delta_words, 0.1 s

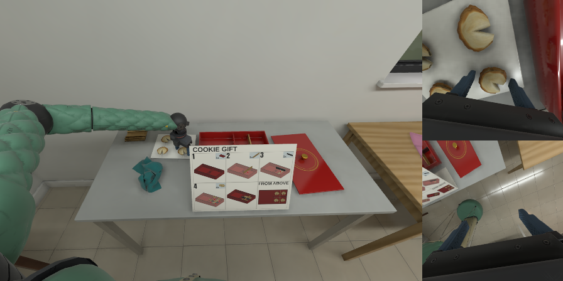R 639 181 182, 0 100 0, 99 0 -15, 110. L -159 747 643, 0 100 0, 84 0 -54, 74. Base. Head 9 46. Camera 1567, 0 72 69, 100 0 0

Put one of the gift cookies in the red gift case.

R right 0 tipaway 0 L away 1 close 3 B500500500 E500500
